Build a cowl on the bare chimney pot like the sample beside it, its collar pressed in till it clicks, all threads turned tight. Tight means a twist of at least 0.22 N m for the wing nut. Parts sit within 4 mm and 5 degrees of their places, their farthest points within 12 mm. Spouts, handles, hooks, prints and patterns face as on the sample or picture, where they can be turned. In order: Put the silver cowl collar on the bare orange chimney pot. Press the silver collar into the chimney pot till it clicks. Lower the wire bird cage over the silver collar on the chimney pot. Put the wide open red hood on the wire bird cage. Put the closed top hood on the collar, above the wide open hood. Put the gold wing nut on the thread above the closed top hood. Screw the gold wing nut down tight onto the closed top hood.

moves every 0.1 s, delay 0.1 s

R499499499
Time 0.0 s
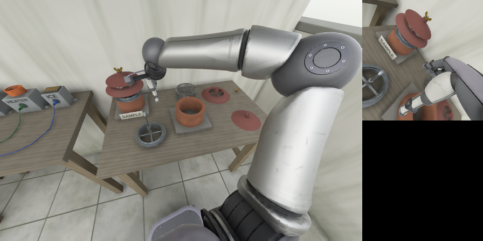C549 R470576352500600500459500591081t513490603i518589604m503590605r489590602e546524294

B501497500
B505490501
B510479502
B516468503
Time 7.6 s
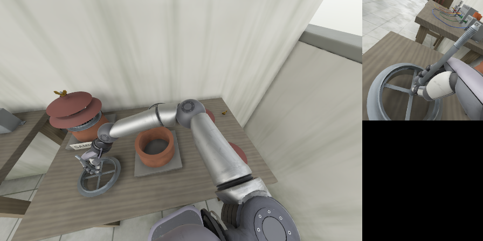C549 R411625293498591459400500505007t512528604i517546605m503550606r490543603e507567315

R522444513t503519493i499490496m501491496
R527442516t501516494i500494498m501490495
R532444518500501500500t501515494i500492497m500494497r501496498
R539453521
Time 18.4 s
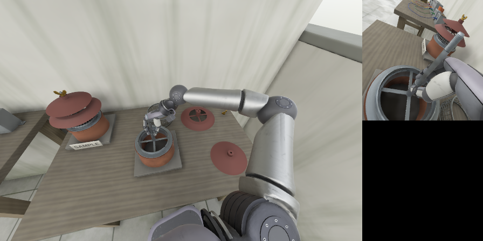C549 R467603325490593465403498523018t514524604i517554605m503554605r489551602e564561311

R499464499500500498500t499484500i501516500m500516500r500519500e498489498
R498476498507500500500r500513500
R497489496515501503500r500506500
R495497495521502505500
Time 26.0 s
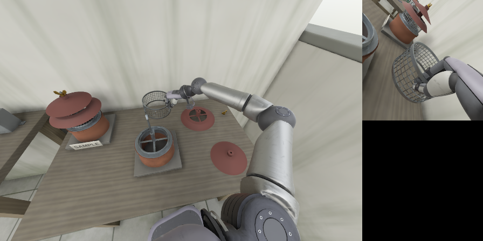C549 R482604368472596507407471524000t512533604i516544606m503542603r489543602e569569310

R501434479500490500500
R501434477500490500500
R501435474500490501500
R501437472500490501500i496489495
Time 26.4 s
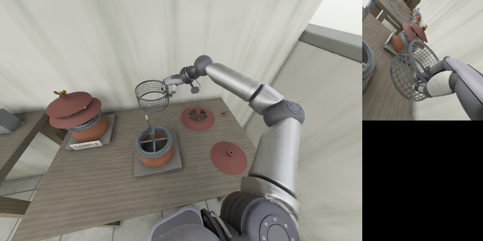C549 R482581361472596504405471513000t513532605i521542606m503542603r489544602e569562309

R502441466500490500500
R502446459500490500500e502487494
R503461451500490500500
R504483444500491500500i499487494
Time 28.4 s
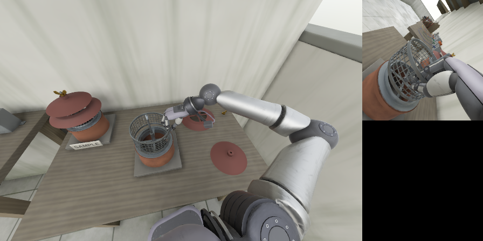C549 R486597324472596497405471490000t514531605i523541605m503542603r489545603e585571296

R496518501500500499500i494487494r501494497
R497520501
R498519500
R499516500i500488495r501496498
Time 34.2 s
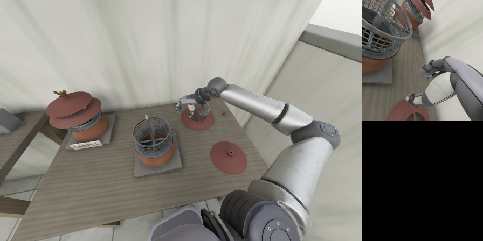C549 R503605354491599504415490552048t512509604i518570605m504569605r489570602e586570296

R520520534499524497500
R520520534498524497500
R520521533498524497500e493502508
R521521533498524497500e492502509
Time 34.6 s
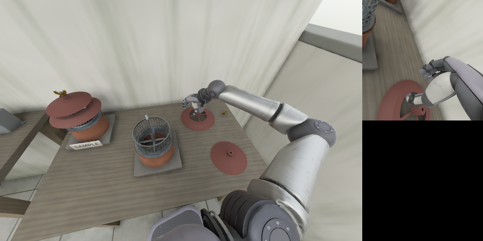C549 R511612366495600504433494574048t512509604i518570605m504569605r489570602e584570298

R521522533498524498500e491503510
R521522532498523498500
R521522531498523498500
R520521529498521498500
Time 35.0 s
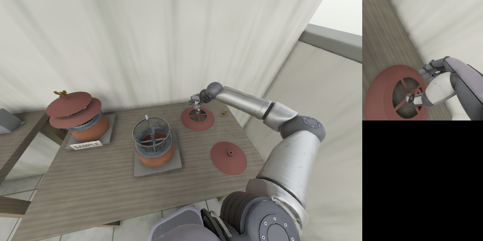C549 R518620378499600502456498590048t512509604i518570605m504569605r489570602e580571302

R517518525499519499500
R511512516499513499500
hold
hold
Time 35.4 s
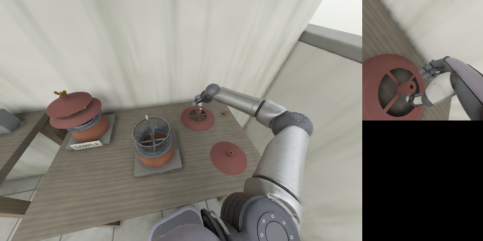C549 R524626386500600500475500597048t512509604i518570605m504569605r489570602e576571305

R500499499
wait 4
R499498499
hold
hold
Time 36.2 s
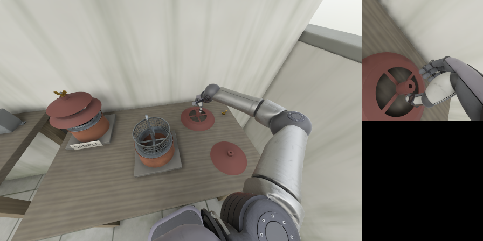C549 R524626386500600500476501597048t512509604i518570605m504569605r489570602e576571305

hold
R499507500t500505500i500496500m500496500r500496500
R499515500i500495500m500495500r500495500
R500521500t500505500i500495500m500495500r500495500
R500521499t500504500i500495500m500495500r500495500
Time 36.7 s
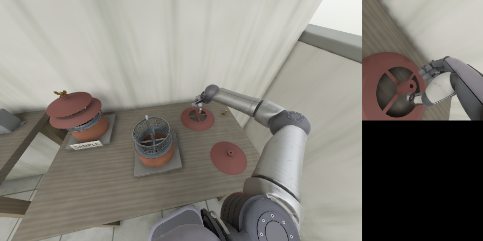C549 R524629386500600499476501597041t512513604i518566605m504566605r489567602e576572306

R500519499t500504500i500495500m500495500r500495500
R499515499t500504500i500495500m500495500r500495500
R499509499t500504500i500495500m500495500r500496500
Rt500504500i500495500m500495500r500496500
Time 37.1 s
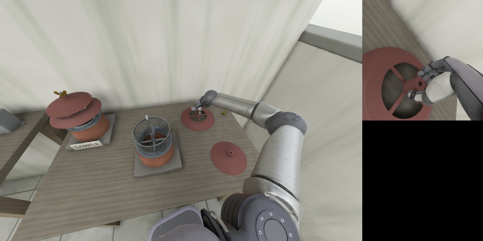C549 R524636386500600499476501597030t513517604i518560605m504560605r489561602e575573306

Rt500504500i500495500m500495500r500496500
Rt500504500i500495500m500499500r500496500
Rt500504500i500495500r500496500
Rt500501500i500499500m500498500r500494500
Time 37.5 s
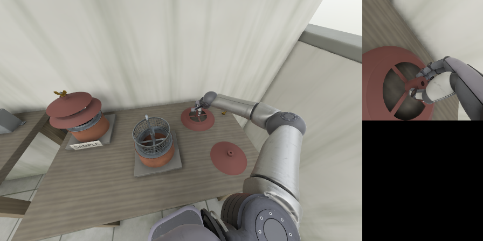C549 R524636386500600500476501597023t513520605i518555605m504557606r489556602e575574306

Rt501511497i500495498m500495498r500494500
Rt502521493i500489496m500492497
R499495499t502524491i499487495m500492496
R498486498t502524491i499487495m500491497
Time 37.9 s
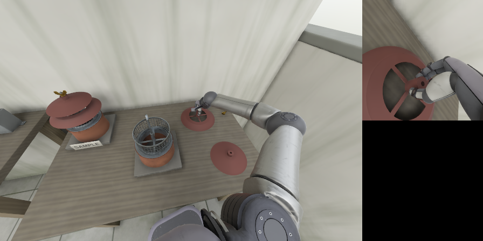C549 R524636386500600499476501597019t513523604i518554605m503555605r489550602e575574306

R494474493t502524491i499485495m501490497
R488462487501500501500t502525490
R482452480m501489496
R478445476e506491494
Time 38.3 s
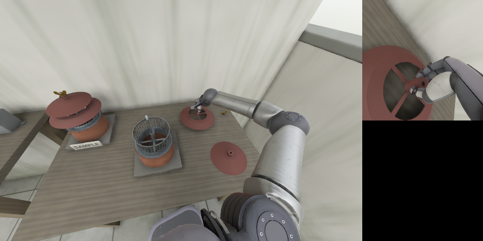C549 R521628383500600500476500597018t513524604i518554605m504556606r489549602e577571304

R475442473e503490496
R474440472e500485497
R474440472e497483499
R474440472
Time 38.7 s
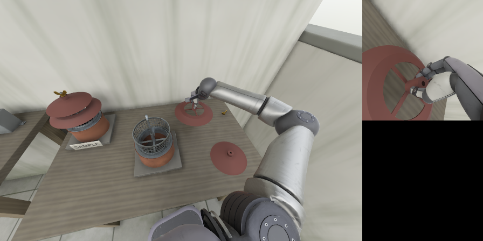C549 R513608375500600500476499597018t513524604i518554605m504556606r489549602e577566303

R474440472500499499500
R474441471
R473442470
R472443469
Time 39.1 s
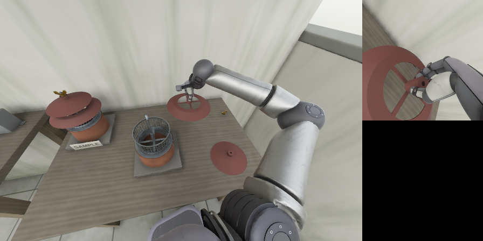C549 R505589365500600500475500597018t513524604i518554605m504556606r489549602e574558304

R470444468
R469446467e478474503
R466450464500499500500
R463457460
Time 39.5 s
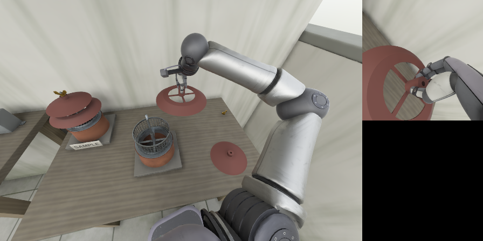C549 R495570355500600500475500597018t513524604i518554605m504556606r489549602e566549305

R459467456
R456478452
R455489451e470479500
R456497452e470483501
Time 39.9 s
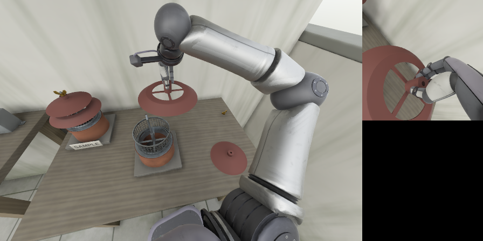C549 R481559340500600501474500597018t513524604i518554605m504556606r489549602e557539305

R461502458
R468504465
R477503475
hold
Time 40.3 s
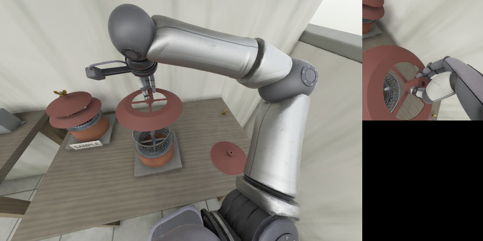C549 R469560326500600501475500597018t513524604i518554605m504556606r489549602e548535304

R495500494
hold
hold
hold
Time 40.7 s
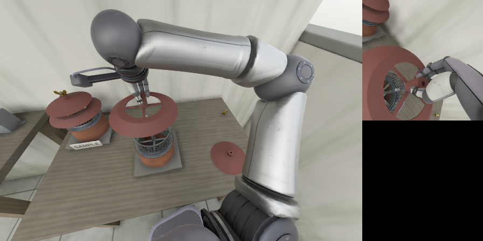C549 R467561324500600500475500597018t513524604i518554605m504556606r489549602e547534304

R499506499501501500500
R498513499502502499500
R497523499503503498500
R497529499503504497500t501524491i499484494m500488495e495506506
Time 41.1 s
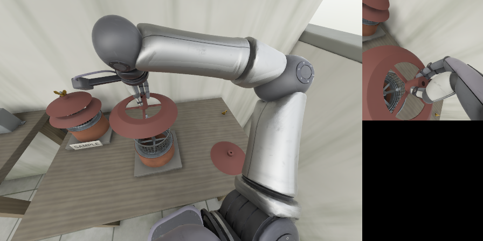C549 R466563324501600502476498597018t513524604i518554605m504556606r489549602e546535305

R498536499e496509508
R499541499e499512510
R499543499e500513510
R499542499e500513509
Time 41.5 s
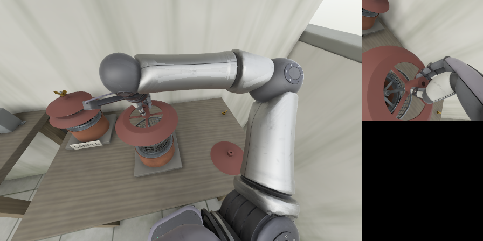C549 R466577324503600504479497598018t512524604i517554605m503556606r489549602e545538308

R499538499e499513508
R500533499
R500526499
R500520498
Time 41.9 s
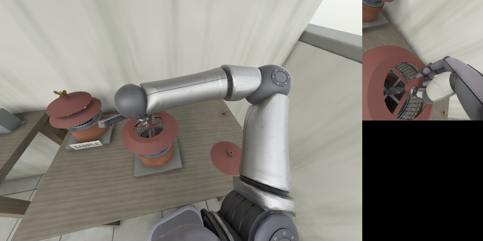C549 R466590324503600504479497598018t512524604i517553605m503556606r489549602e545542310

R499511498
hold
hold
hold
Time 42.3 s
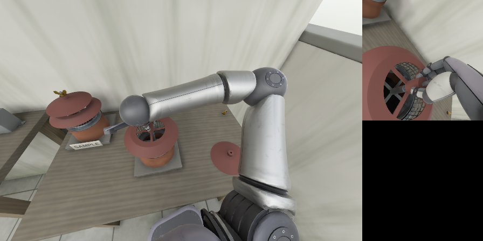C549 R466594324503600504479497598018t512524604i517553605m503556606r489549602e545543311

Rt502519494i500489496m501491496
R500497499t501507499i500496499m500497499
R500489499t500499500i500501500m500501500r500501500
R500478499t500498500i499502500m500502500r500503500
R499463499t500497500i500503500m500503500r500504500
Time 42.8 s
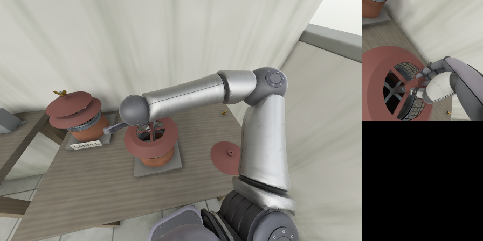C549 R466592324503600504479497598021t512522604i518555605m503557606r489550602e545542310

R502454500t500496500i500504500m500504500r500505500e505488492
R517461503500494500500t500489500i500512500m500511500r500512500e523498493
R535475508500488500500i500511500m500510499r500515500e545512493
R553492513500483500500m501507499r500513500e566527489
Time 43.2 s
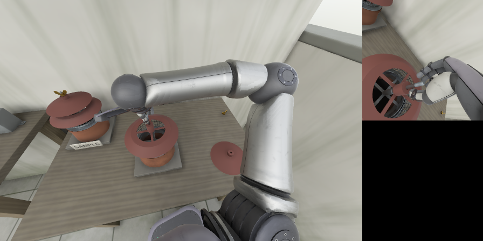C549 R469579325503600504475497597036t512515604i517563605m503565606r489559602e552541308

R563503514499480501500t501497500e574540483
R566512512499478500500
R567517509499477500500i500501500
R566522504500477500500
